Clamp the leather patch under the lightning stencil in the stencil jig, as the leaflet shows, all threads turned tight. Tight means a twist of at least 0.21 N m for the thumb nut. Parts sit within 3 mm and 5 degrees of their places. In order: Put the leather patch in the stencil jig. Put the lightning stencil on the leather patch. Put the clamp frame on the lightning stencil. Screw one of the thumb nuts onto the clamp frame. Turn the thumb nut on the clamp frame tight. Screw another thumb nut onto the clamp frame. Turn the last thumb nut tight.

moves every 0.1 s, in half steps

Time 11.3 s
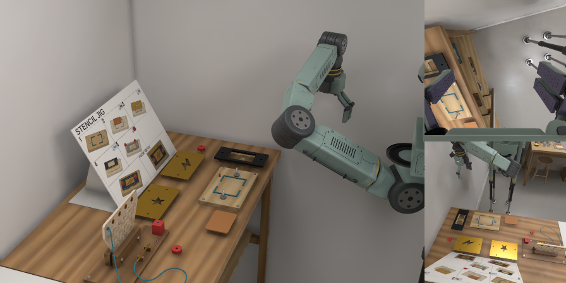C528 R595706681503600503584499446120e556678604

hold
R497500497503498501500
R493500492505492502500
R485498480510484503500
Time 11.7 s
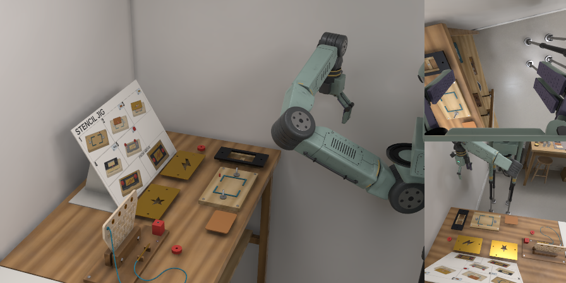C528 R594706680501600506586502450120e556678602

R476496468515474505500
R466496457522464507500
R459496449525456510500
R454496442527452512500
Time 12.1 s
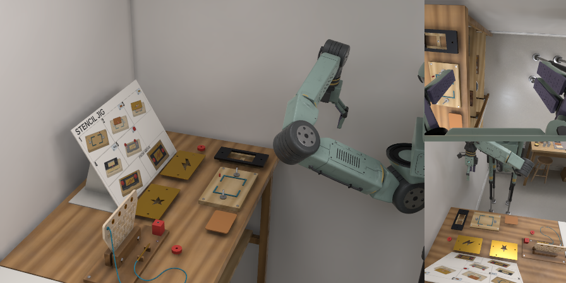C528 R587705672493598519596512473120e556679584

R454496440529450511500
R452496442529450509500
R452496441529450509500
R454494440529450511500e533528406
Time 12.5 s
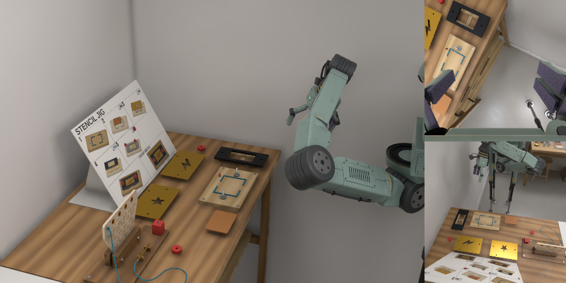C528 R575704657472589536595522521120e561684559

R454494440527450512500e534528416
R452496442527452512500
R452496441527452512500
R453494438529450511500
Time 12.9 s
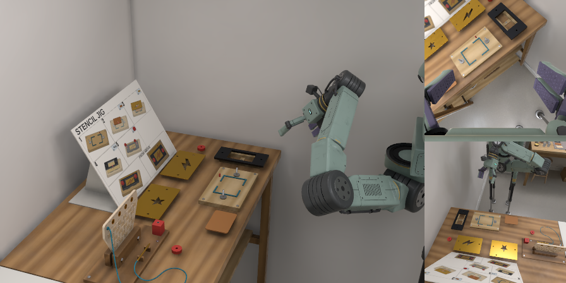C528 R564703644450577540578520559120e570690541

R456494439529450511500
R454494442527452512500
R454494440527450512500
R457496443525454510500
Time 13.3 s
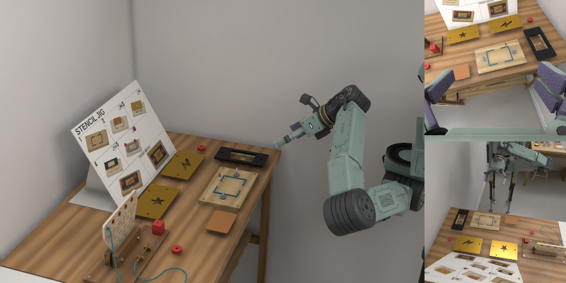C528 R554702631430564533549508587120e581694528

R464498451520462508500e527514474
R472496463515472507500
R484496478510482505500
R492498490504490501500
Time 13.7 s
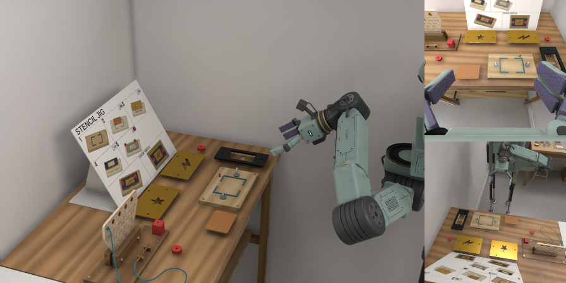C528 R549701624422558526532500595120e585697524

R497500497
hold
hold
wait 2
B504500494
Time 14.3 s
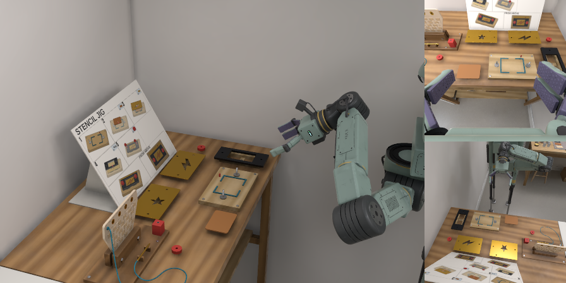C528 R548701624422558525531500595120e585696524

B515501480
B529502463
R494504502500500500500 B540502451
B543502446
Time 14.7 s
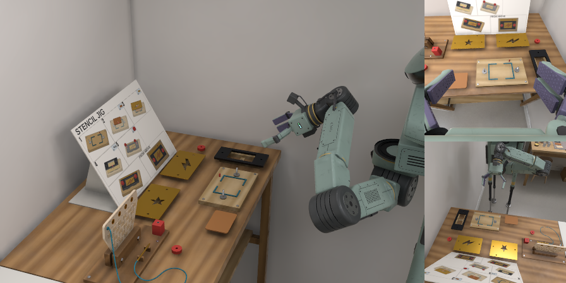C528 R543701640425558533540500591120e570697537

B539502450
B528502464
B514501481
hold
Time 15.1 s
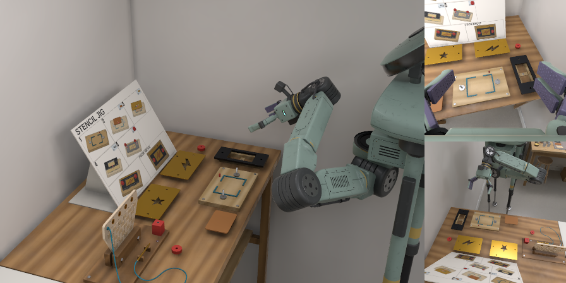C528 R538702661430558541551500586120e554696555

hold
hold
hold
hold
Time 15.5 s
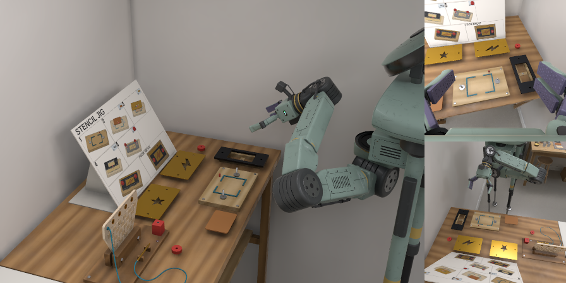C528 R539701660429558541550500586120e555697554

hold
R496506493496504498474
R491512485492510498500
R486520473488518496500
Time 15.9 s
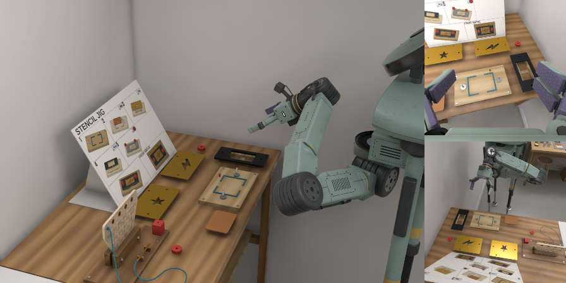C528 R538702658431559542553502585115e555700553

R481530465481526493500
R475538455475532490500
R468546444469538488500
R467550438468542486500
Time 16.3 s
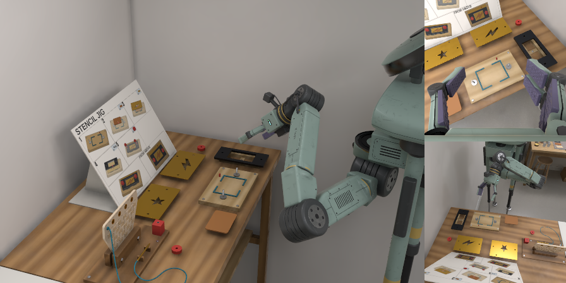C528 R532710649446572545572512568094e559716545

R466550436467542488500
R467550438467542488500e521524485
R466550436467542488500e530496477
R466548436467542488500e530470477
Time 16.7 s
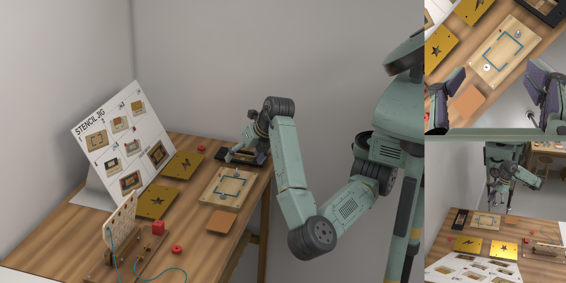C528 R526720637466585541590516541094e565723541

R466548436465542489500e526454482
R467548438466542490500e521450488
R466548436468542489500e517438494
R466546436467542488500e512432500
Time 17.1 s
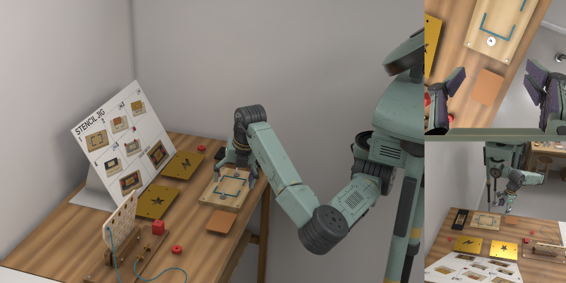C528 R517733621487596524599513501094e570712538

R469544437468540489500e507430508
R472540447473534491500e502442511
R478530460479526492500e493468511
R483520473484520496500e490480511
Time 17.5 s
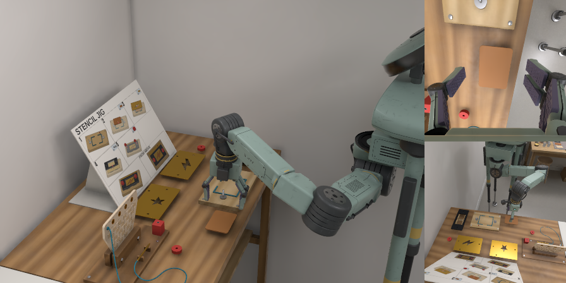C528 R511741610498600507597504476094e570701540

R489514481489514497500e497482507
R495506489e500486504
R498502497498502501500
R500500500498500501500
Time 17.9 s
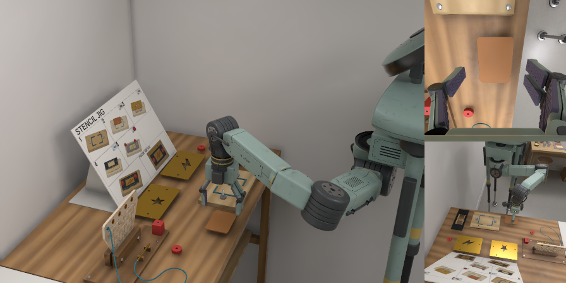C528 R509743606500600501594500467094e569698541

hold
R500500500500500500489
R500510500
R500522500
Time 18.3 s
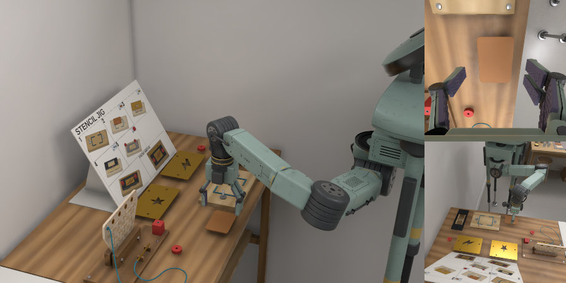C528 R509744606500600500594500467090e569699541

R500538500
R499548498500498500500
R501542497
R502528499
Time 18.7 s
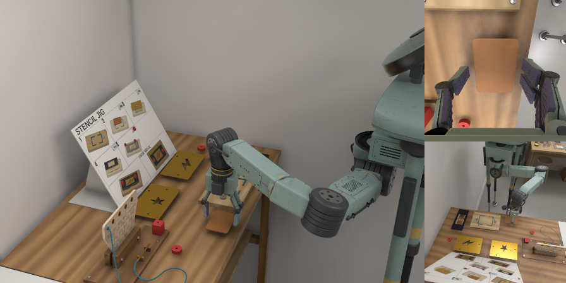C528 R509753606500600500595500468083e569703540

hold
R500502500
R500500500500500500480
hold
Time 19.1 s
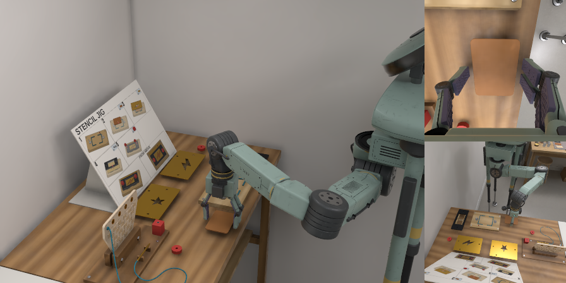C528 R509754606500600500595500468083e569704539

R500502500
hold
hold
hold
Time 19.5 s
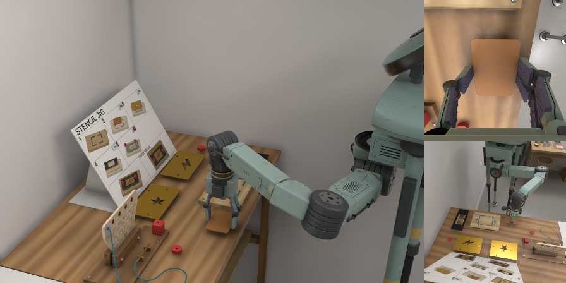C528 R509755606500600500595500468070e569704539

R500500500498500501492
hold
R500502500500500500500
hold
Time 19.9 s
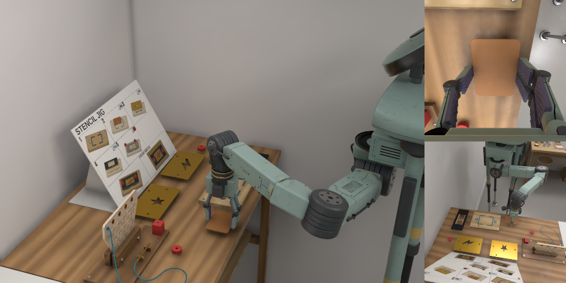C528 R509754606500600500595500468069e569704540

hold
hold
hold
R500488500
R499472503
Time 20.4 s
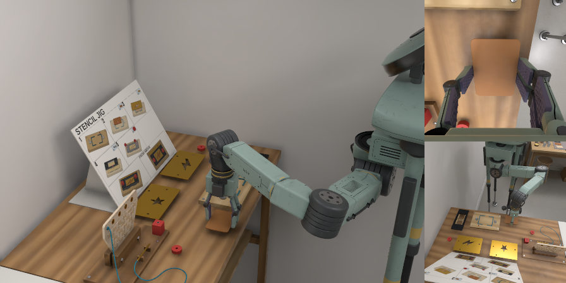C528 R509753606500600500595500468069e569703540

R502448511
R503434524
R507452554
R511480584499500498500
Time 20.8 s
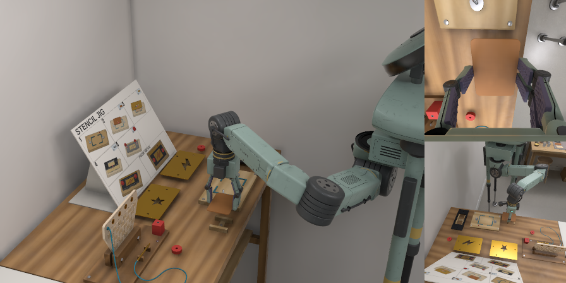C528 R510742615500600500595500468069e566697543

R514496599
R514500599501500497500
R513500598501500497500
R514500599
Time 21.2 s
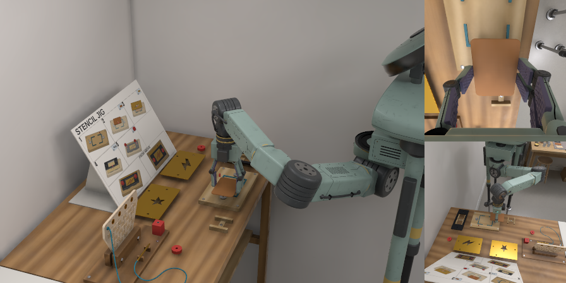C528 R513742634502600499595498468069e554693556

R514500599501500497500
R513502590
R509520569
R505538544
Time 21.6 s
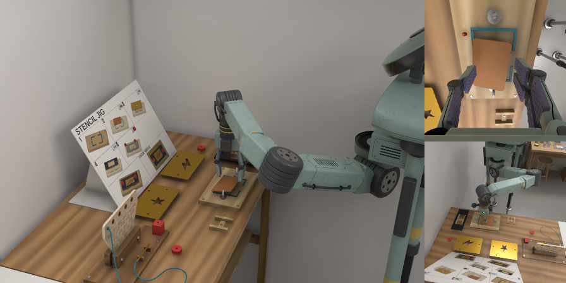C528 R516744653503600498595496468062e545691570

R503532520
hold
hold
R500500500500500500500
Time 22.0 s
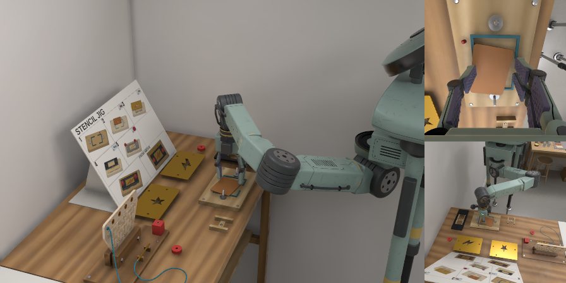C528 R517748656503600499595497468062e544693571

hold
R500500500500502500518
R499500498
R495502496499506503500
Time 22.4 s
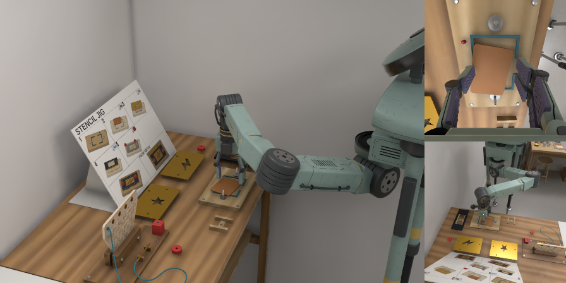C528 R517748656503600499594497467070e543693571

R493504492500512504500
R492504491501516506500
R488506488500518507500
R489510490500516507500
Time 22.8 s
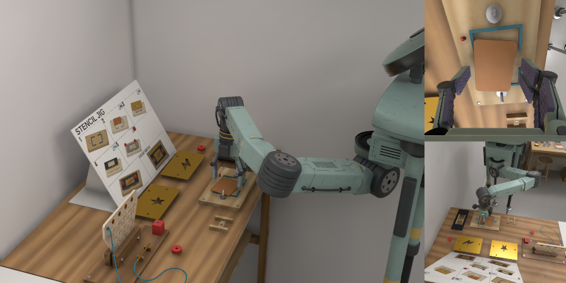C528 R514749653498600499590501456080e544694569

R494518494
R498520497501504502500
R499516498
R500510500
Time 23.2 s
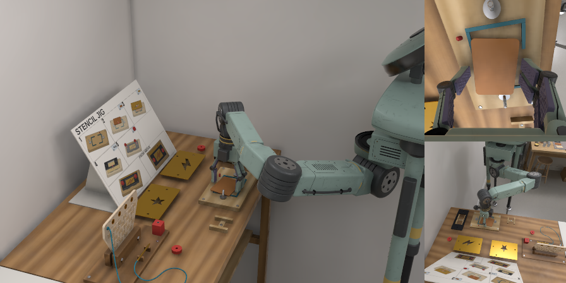C528 R514753653496600499588503453080e544696568

hold
hold
R500500500500500500483
hold
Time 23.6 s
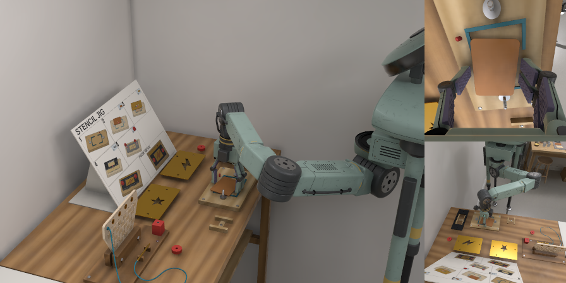C528 R514753653496600499588503453078e544696568

hold
hold
hold
hold
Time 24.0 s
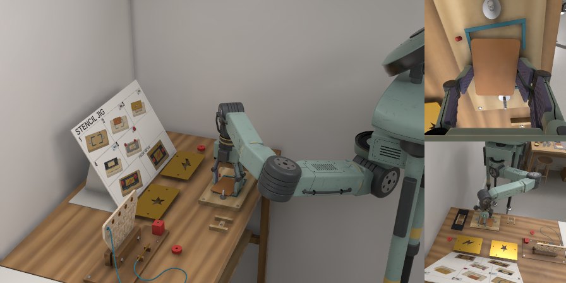C528 R514753653497600499588503453069e544696568

R500500500500500500492
hold
hold
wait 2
R500494500
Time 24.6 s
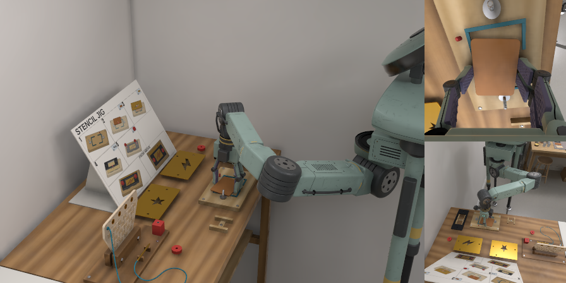C528 R514753653497600499588503453069e544696568

R500488500500498500500
R504488502500492496500
R509490506500486493500
R511494510499482491500
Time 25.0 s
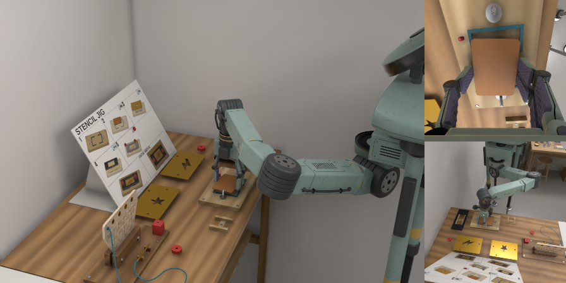C528 R515750654500600499591500460069e544695569

R511498510499482491500
R509500506499486494500
R505500504501492497500
hold
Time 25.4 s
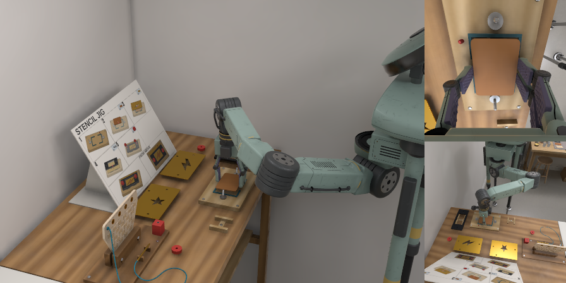C528 R517750655504600499595496468069e543695570

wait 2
R502502499
R501506497
R499508498502500499500
R500510500
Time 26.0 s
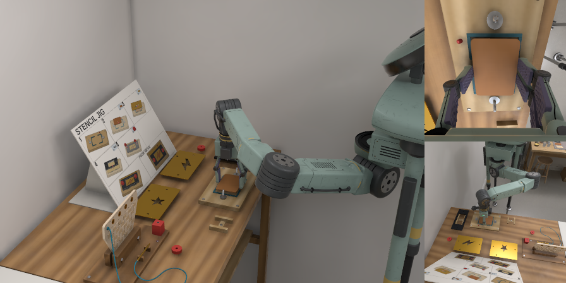C528 R517752655504600500594496468069e543696570

R500510500
R500510500
R500508500
hold
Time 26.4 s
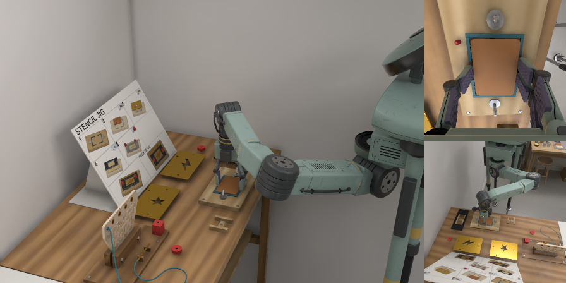C528 R517753655504600500595496468069e543697569

hold
R500502500500500500510
hold
hold
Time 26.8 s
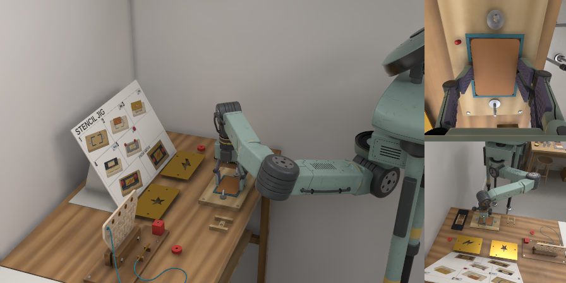C528 R517754655504600500595496468073e543697569

hold
hold
hold
R500492500
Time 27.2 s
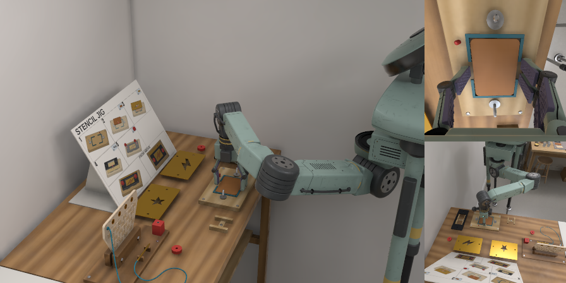C528 R517754655504600500595496468079e543697569

R500478500
R493458504
R482440516
R461448533498500501540
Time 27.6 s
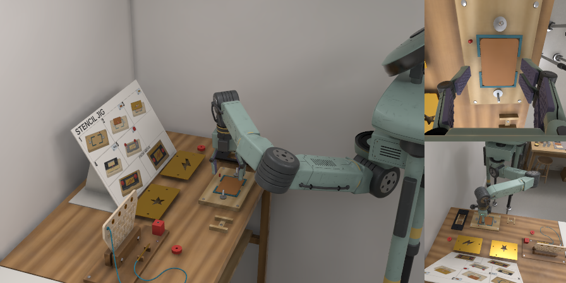C528 R515745656504600500595496468079e543693572

R439480554
R421506567499500503500
R419514570
R420512569500500504500
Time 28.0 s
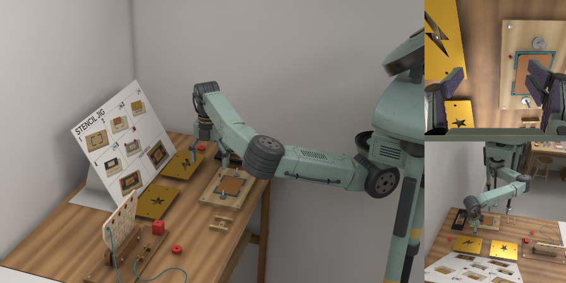C528 R500743670504600499595496468098e536693589

R419512570
R423514566500500504500
R425514565501500506500
R439510554
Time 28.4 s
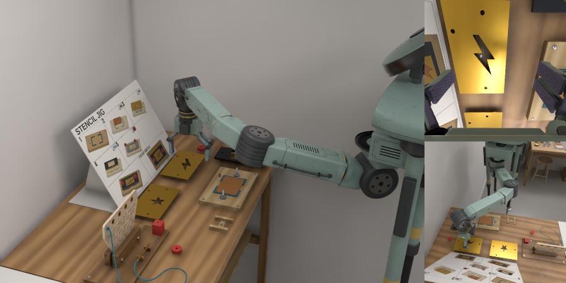C528 R481746686502600500595498468119e531696610

R456508539
R475506520
hold
hold
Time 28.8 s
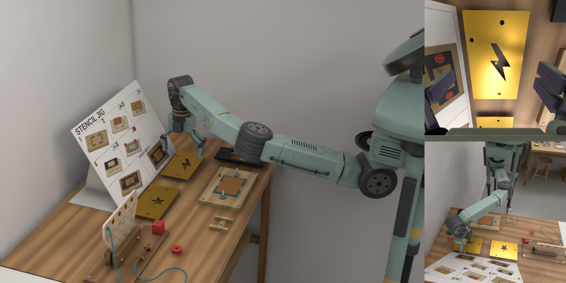C528 R477747690501600500595499468119e531698620

hold
hold
R500508500500500500497
R500520500
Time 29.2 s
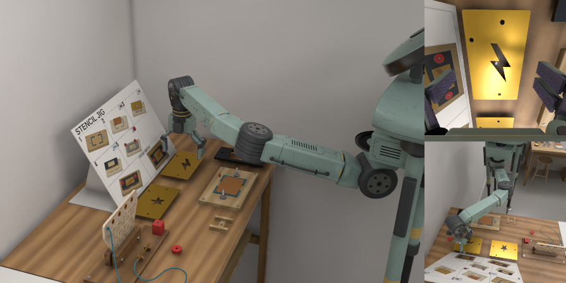C528 R477748690501600500595499468117e531698619

R502536499
R502544499499500503500
R500536500
R500524500
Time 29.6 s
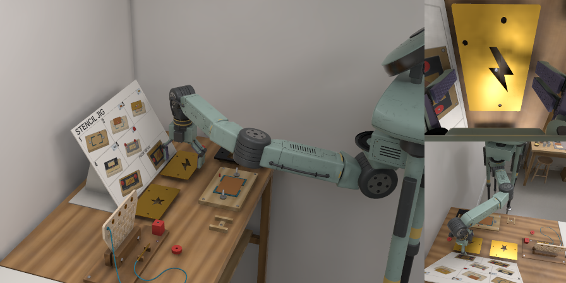C528 R477756690500600500595500468116e530702617

R500512500
hold
hold
R502500499500500500480
hold
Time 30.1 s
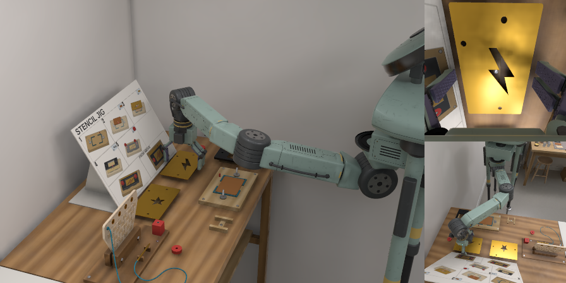C528 R477757690500600500595500468116e530702617

hold
hold
hold
hold
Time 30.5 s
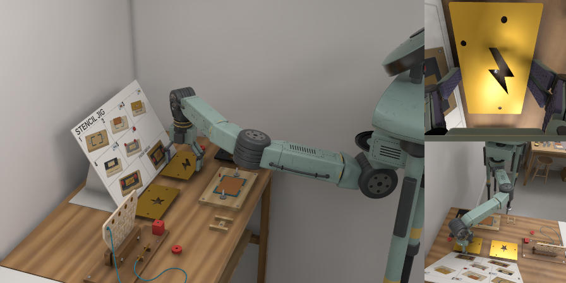C528 R477757690499600500595500468103e530702617

hold
R500500500500500500492
hold
hold
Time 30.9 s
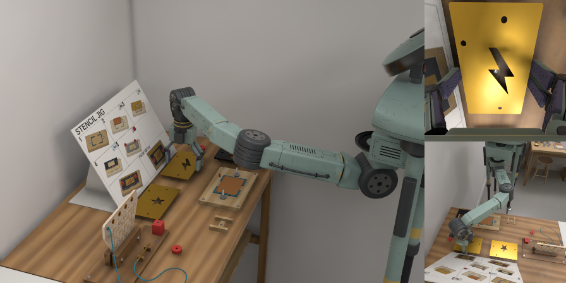C528 R477757690499600500595500468103e530702617

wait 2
R500486500
R502470499
R513444490
R526432477
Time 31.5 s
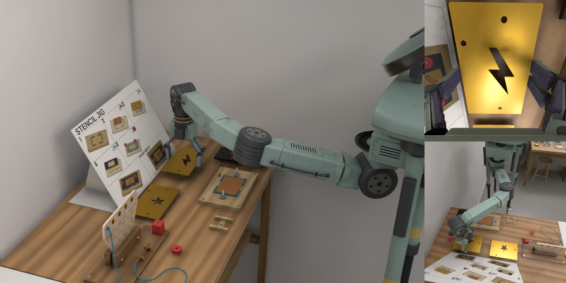C528 R478751689499600500595500468103e531699616

R548452456
R568482438
R575498431
R578498429
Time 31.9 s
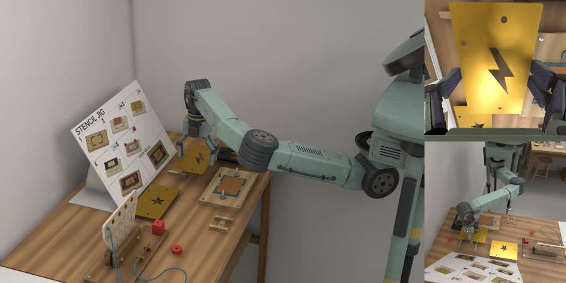C528 R491745677498600500595502468103e534694597

R580498431
R578498432499500498500
R574500434
R569502440
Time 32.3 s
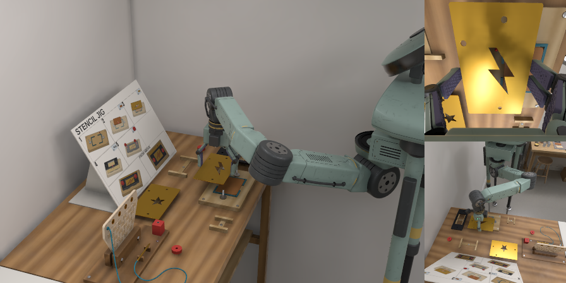C528 R508745662498600500595502468103e541692577

R548510459
R524518481
R507514496
hold
